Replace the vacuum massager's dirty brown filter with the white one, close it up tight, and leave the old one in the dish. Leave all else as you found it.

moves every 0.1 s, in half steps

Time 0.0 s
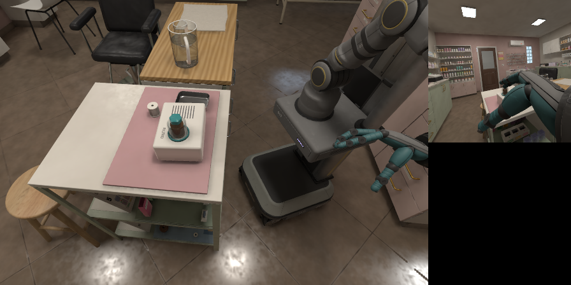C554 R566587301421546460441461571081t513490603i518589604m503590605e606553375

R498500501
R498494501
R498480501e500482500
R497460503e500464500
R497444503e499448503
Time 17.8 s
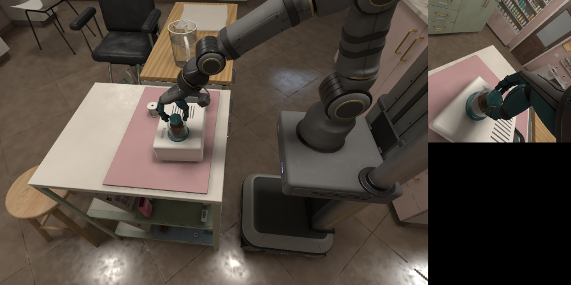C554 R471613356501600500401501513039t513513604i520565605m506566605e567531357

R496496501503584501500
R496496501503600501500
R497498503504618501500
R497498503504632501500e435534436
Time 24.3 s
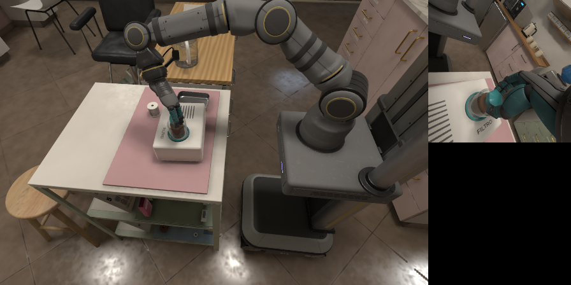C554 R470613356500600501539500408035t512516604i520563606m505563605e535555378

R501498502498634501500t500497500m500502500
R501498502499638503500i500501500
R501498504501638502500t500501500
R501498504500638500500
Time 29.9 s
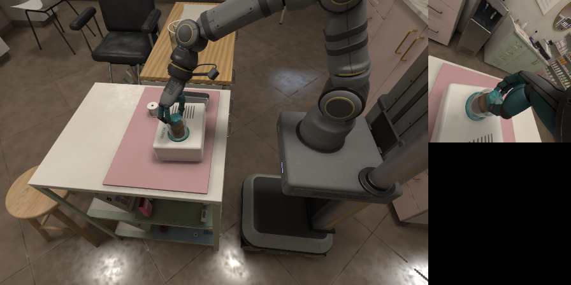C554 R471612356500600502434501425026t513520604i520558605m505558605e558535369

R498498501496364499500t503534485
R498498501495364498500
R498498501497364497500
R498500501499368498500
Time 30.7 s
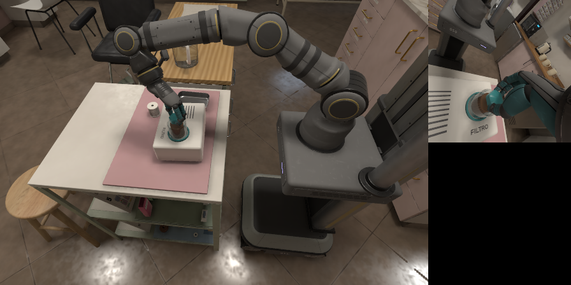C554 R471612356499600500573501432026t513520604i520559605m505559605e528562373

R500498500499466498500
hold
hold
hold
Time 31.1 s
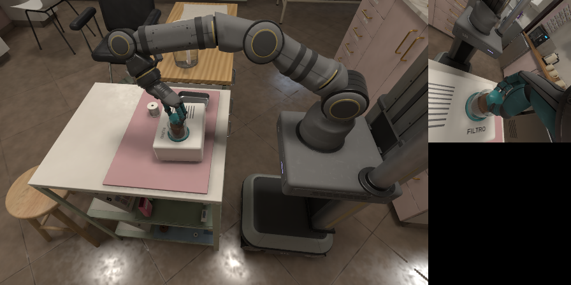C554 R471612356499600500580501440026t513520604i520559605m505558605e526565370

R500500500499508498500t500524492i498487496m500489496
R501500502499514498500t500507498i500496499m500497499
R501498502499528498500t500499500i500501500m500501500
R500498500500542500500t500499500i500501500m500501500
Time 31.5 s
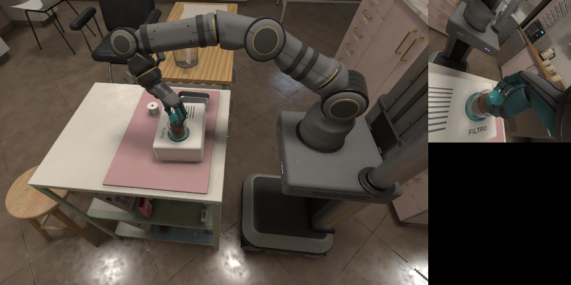C554 R471612356500600500573500432030t513518604i521560605m505560605e527564371

R501498502498562501500t500499500i499502500m500502500
R501498502498582501500t501499500i499502500m500502500
R501498502498604501500t501494500i499506500m500506500
R500498500499622498500t500495500i500505500
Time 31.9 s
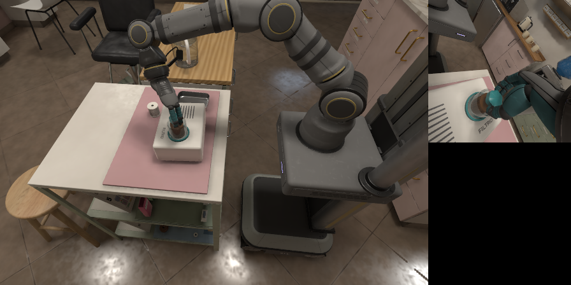C554 R470612356500600500539501408035t513516604i520563605m505563605e535554376

R501498502497634499500t500497500i500502500m500502500
R501498502498638501500
R501498504498638501500t500501500
R501498502500638500500
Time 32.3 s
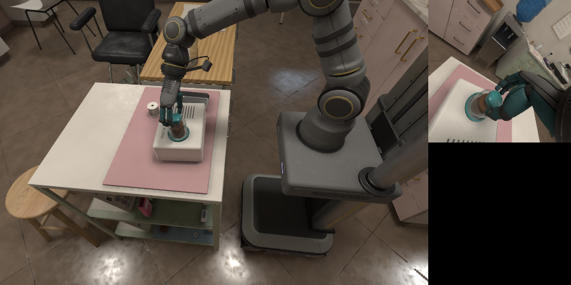C554 R471612356500600500451500413040t513513604i520565605m505565605e551540374

R501500502500636500500
R501500502500632500500
R501500502501616502500
R498498501501598502500
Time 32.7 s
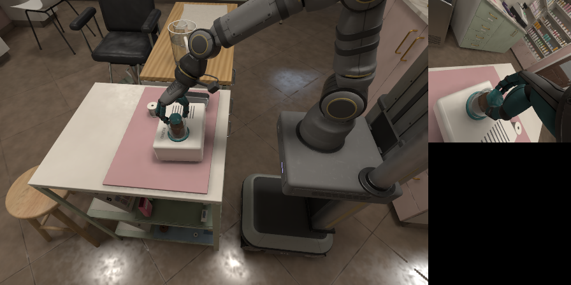C554 R471613357501600500407501464039t513514604i520565605m505565605e564532363

R497496499501584502500e523490458
R497496499500578500500
R499496498501578502500
R498498501501580502500e496502463
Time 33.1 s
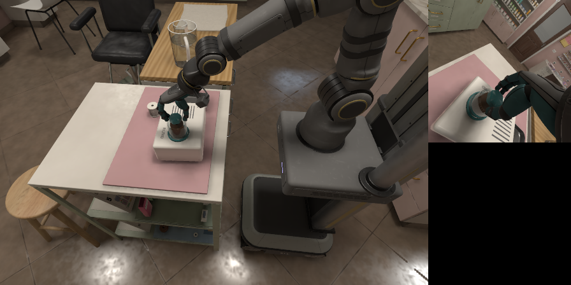C554 R471612356501600499401501513039t513514604i520565605m505565605e567531357

R496498501503584501500
R496498501503600501500
R497498503504620499500
R497498503504634501500
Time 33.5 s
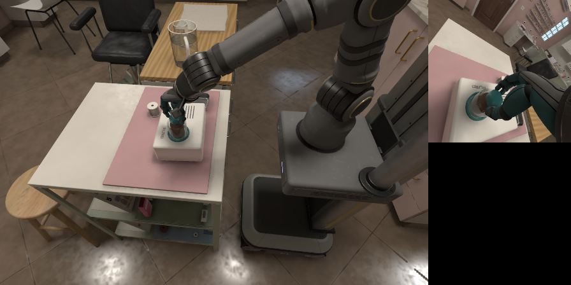C554 R471612356501600498431501573039t513514604i520565605m505565605e563532350

R496498501504638501500
R498498501502638499500
R500500500502638499500
R500500500501636497500e402588456
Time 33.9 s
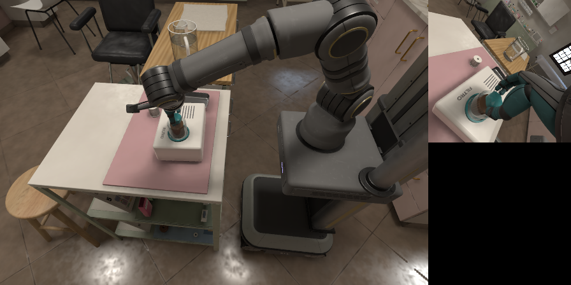C554 R470612357499600499498501600039t513514604i520565605m505565605e549541340

R502502499501634497500
R501500497499622498500
R501502497499606498500
R500500500499584498500
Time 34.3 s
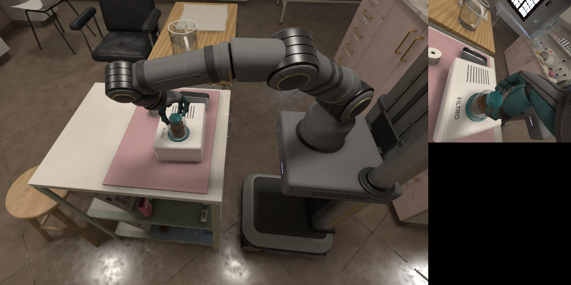C554 R470612356499600500572500569039t513514604i520565605m505565605e533556338

R501502502499562496500
R501500502499536498500
R501500502499516498500
hold
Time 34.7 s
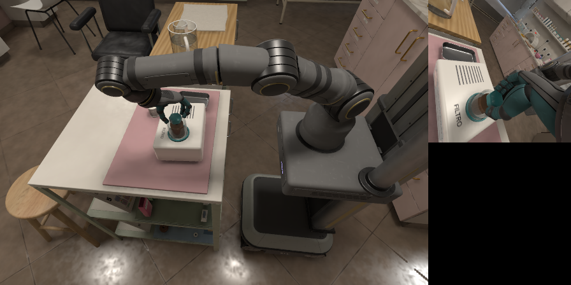C554 R470612356500600501585500552039t513514604i520565605m505565605e528563341

hold
hold
R501500502498498501500t500505500i500494500m501495500
R501500502498494501500t500510500i500489500m501490500
R501498502498488501500t500509499i500496499m500496499
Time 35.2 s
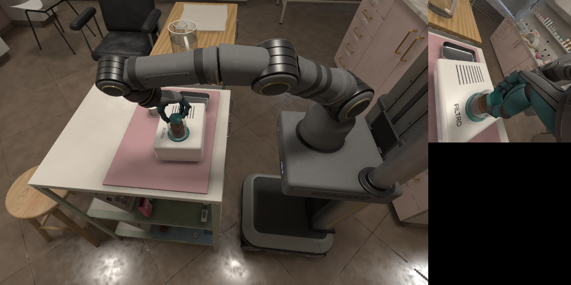C554 R471612356500600500584500554029t513518604i520559606m506560606e528563341

R500498500500482500500t501521494i499491497m499491496
R500498500500470500500t503534486i498485495m499485493
R503498501500458500500t503535484i498482494m499483493
R503498501500438500500t503536484i498481494m500481493
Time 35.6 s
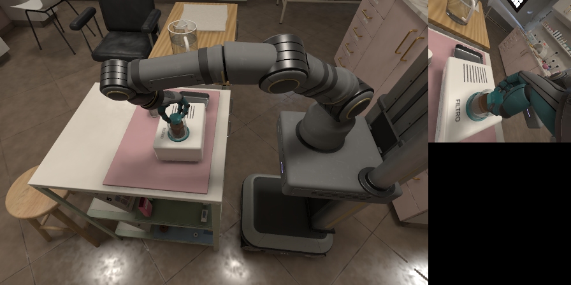C554 R470613356500600500572500569026t514521604i520559605m505560604e531560339

R503496501500420500500m500481493
R503496501500396500500t502536483
R501498502500378500500
R501498502501368502500
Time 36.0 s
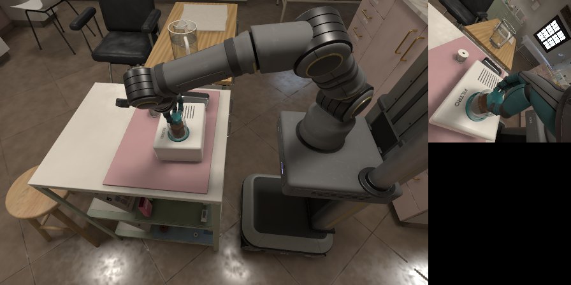C554 R470612356500600499518501598026t514520604i521558605m506559605e542548336

R501498502501364502500
R501498504501362502500
R501498504500362500500
R501498504500364500500
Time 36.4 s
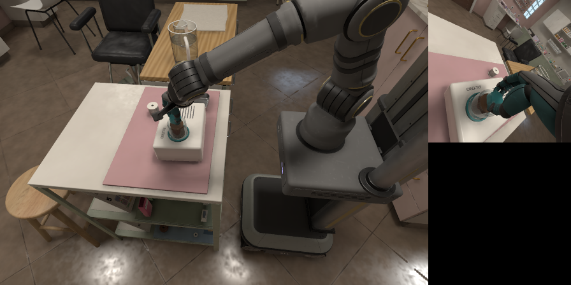C554 R471612356500600500440501580025t514520604i521557605m506559605e558535344

R501500502500370500500
R501500502500386500500
R501500504500404500500
R501500504499416503500
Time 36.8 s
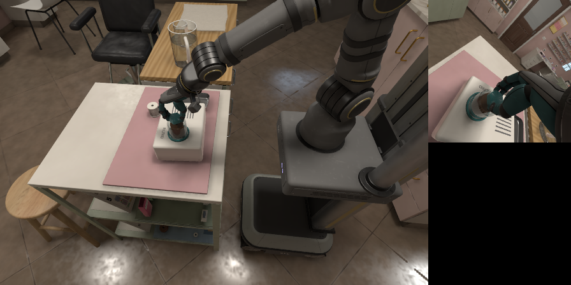C554 R471612356501600500403501525025t514521604i521558605m506559605e567531353

R499500504499420503500e503498537
R499500504498420501500t502535484m499482493
R499500504500420500500e485506541
R499500503498416501500
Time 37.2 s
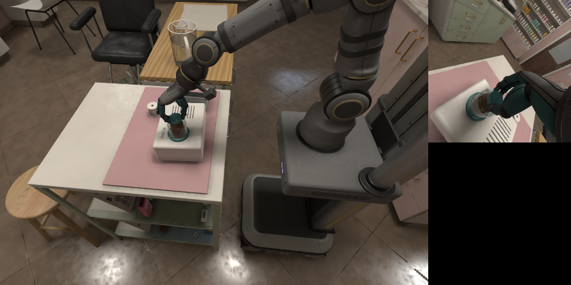C554 R471612356501600501403501478025t514521604i521558605m506559605e566531359

R499498503498400501500
R497498503496382501500
R497500503496368501500e425540569
R497500503496364501500i497483495
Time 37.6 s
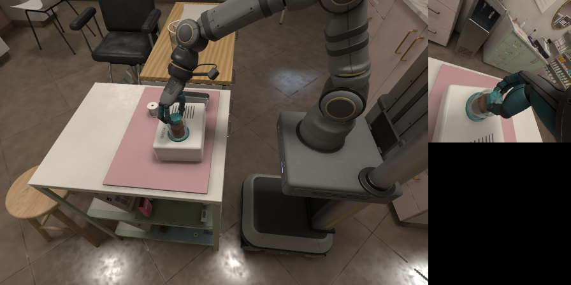C554 R471612356500600501440501420025t514521604i521558605m506559605e558535368

R497498503498362501500
R496500501498364501500
R498500501498364501500t502534485i497484494m499483493
R498500501499366498500t502533485m499484493
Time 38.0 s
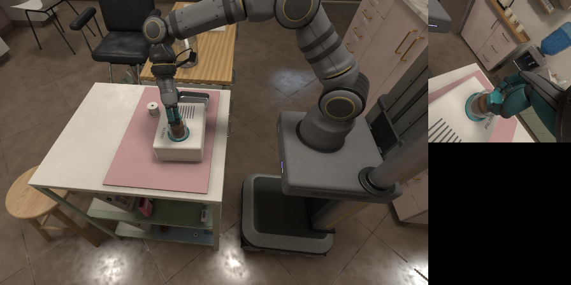C554 R471612356499600500518500402026t514521604i520558605m506559605e542547377

R498500501499376498500t502532486i498484495
R498500501499392498500t502534485m499483493
R500498500500416500500t502536483i498482494m499482492
R500494500500438500500
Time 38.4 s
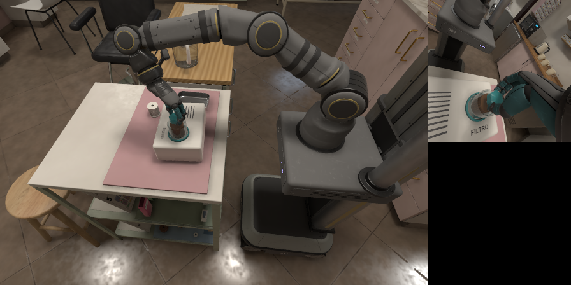C554 R471612356500600500569500427026t514521604i520558605m505559605e528562373

R500494500500464500500
hold
hold
Rt502535484
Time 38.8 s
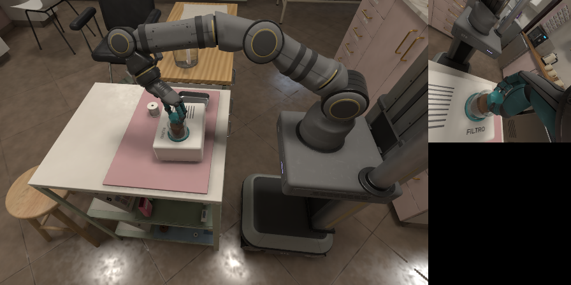C554 R471611356500600500579500439025t514521604i520558605m505559605e526565370

hold
R500498500500502500500
R500488500500514500500
R500478500500528500500
